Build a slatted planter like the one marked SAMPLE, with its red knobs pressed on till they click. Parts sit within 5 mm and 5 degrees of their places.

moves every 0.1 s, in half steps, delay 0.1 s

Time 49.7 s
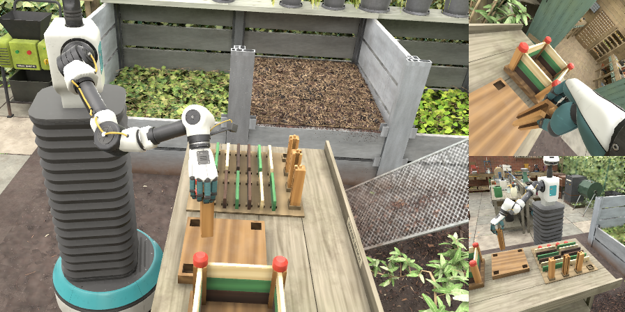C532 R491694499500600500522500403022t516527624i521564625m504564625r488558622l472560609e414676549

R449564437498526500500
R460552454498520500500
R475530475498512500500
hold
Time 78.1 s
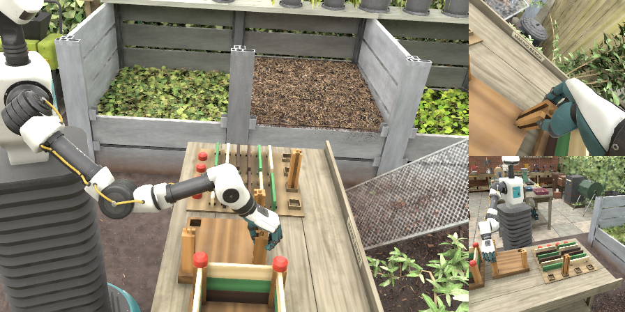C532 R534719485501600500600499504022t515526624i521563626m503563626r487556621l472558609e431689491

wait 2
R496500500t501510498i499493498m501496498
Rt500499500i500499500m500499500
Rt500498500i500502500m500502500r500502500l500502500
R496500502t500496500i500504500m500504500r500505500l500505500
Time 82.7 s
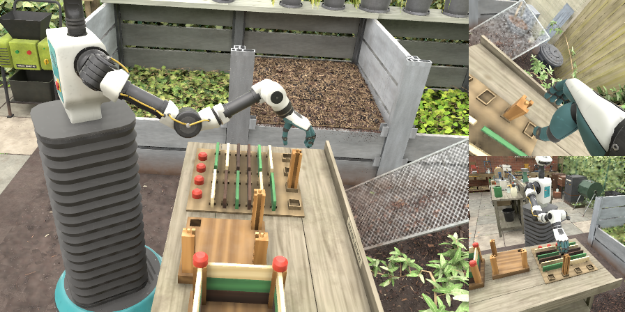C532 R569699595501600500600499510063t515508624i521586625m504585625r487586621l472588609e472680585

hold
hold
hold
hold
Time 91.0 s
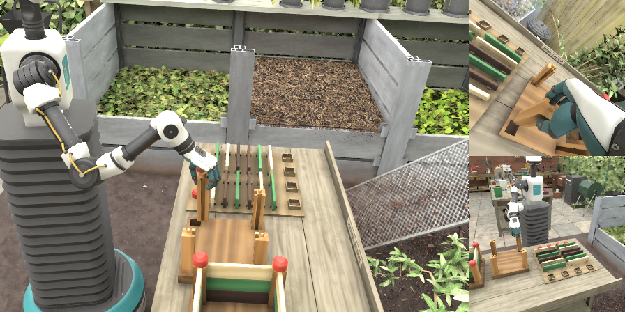C532 R486706537499600501600501495031t516523624i521569625m503569626r487563622l472564609e395700534

R486506507
hold
hold
hold
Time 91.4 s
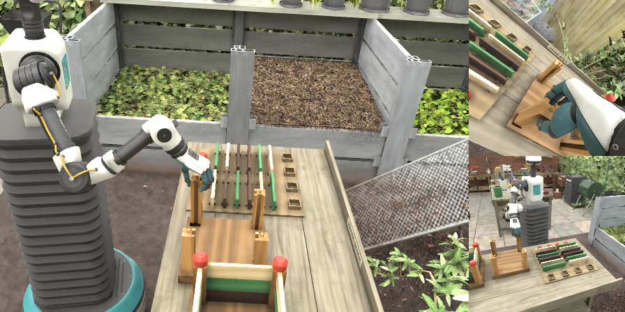C532 R482709538498600501600502499031t516523624i521569625m503569626r487563622l472564609e390701530

hold
R498494502
R496492504
R494492506
hold
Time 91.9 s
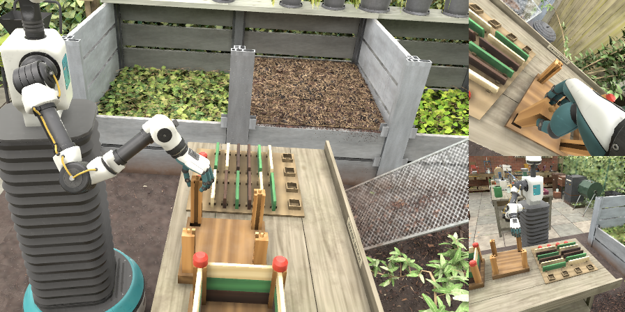C532 R482709538498600501600502499031t516523624i521569625m503569626r487563622l472564609e390701530

hold
hold
R496496502
R496496502498498500500
R496500502
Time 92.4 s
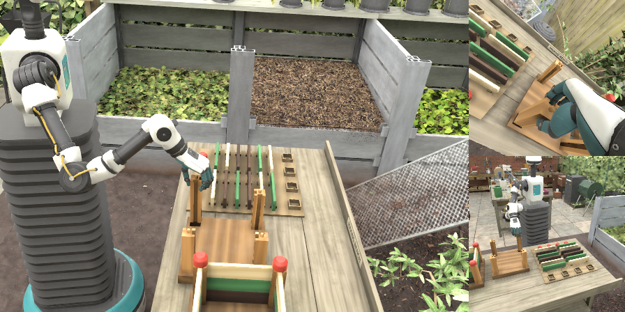C532 R482709538498600501600502499031t516523624i521569625m503569626r487563622l472564609e390701530

R496506504
R498512502
R498514502
R498518502
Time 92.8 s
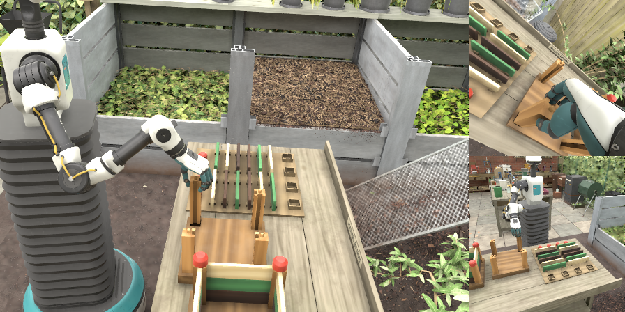C532 R481710538498600500600502500031t516523624i521569625m503569626r487563622l472564609e389702530

R498522502
R498526502
R498528502
R498526504
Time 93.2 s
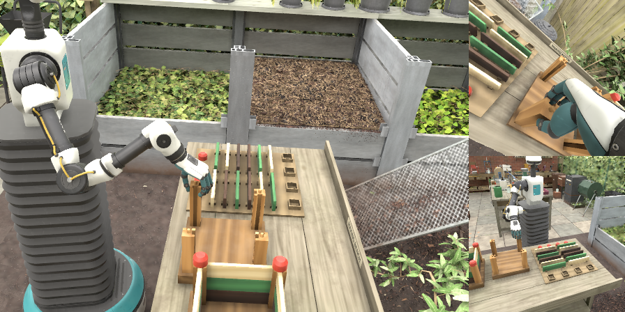C532 R481715538498600500600502500031t516523624i521569625m503569626r487563622l472564609e387703531

R498522502
hold
R498502502
hold
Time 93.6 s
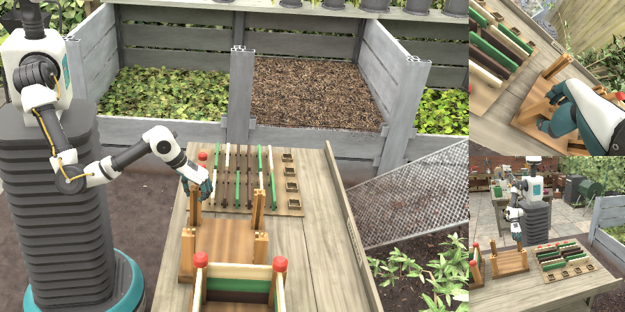C532 R481719538498600500600502500031t516523624i521569625m503569626r487563622l472564609e386705532

hold
Rt500510498i500493499m501496499
Rt500501500i500500501m500499500
Rt500498500i500502500m500502500r500502500l500502500
Rt500496500i500504500m500504500r500505500l500505500
Rt500490500i500510499m500511500r500514500l499516500
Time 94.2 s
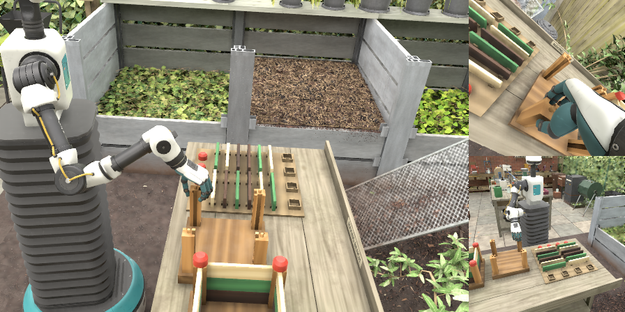C532 R481720538498600500600502500034t515522624i521571626m504570626r487563622l472565609e386705532

Ri500510499m500510499l500513500
R498496502t500495500i500506499m500506499r500512500l501510500
Rl501505500
hold
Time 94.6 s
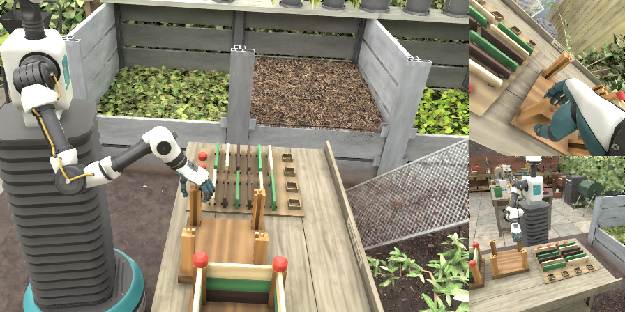C532 R481720538498600500600502500053t515513624i521581625m504581625r487577622l472580609e386705532

hold
R498480502
R498452502
R498428502
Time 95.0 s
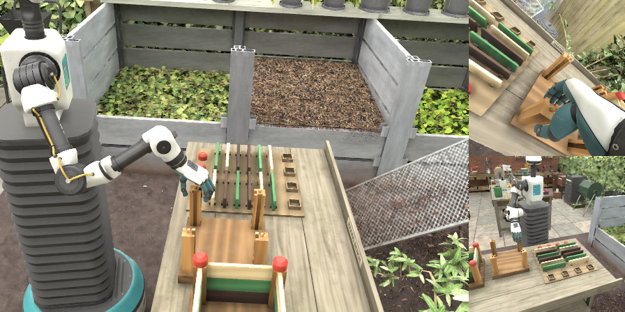C532 R481718538498600500600502500053t515513624i521581625m504581625r487581622l472583609e386705532

R498424502
R498440502
R500466502
hold
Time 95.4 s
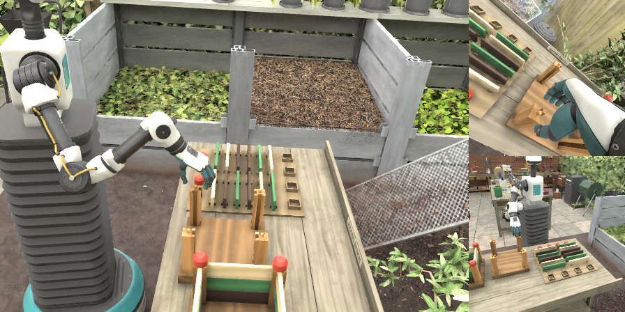C532 R481706538498600500600502500053t515513624i521581625m504581625r487581622l472583609e391700530

hold
R498498502
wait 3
R498498504
hold
